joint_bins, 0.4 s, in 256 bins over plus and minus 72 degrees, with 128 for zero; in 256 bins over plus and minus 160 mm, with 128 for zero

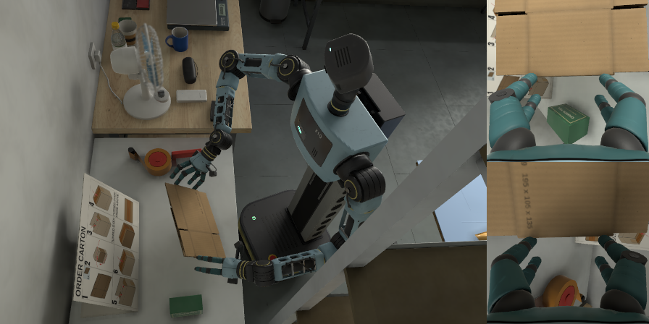R joints 44 55 -85 114 -3 -44 92, 513 -142 116, 76 26 -60, 63 -6 78, 88, tips 18 -53 131, 19 52 131, -19 52 131, -19 -52 131. L joints -1 23 -3 99 60 -52 -25, 539 195 117, 62 -55 -56, -63 7 -77, 89, tips 19 53 131, 19 -52 131, -19 -52 131, -19 52 131. Torso joints 758. Base. Camera 718 558 1489, -28 -44 -85, -91 39 10

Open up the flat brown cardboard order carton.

107 128 145 116 69 147 158 201 128 128 128 128 128 128 128 128 128 128 128 128 121 120 132 124 156 143 82 198 128 128 128 128 128 128 128 128 128 128 128 128 128 128 128 128
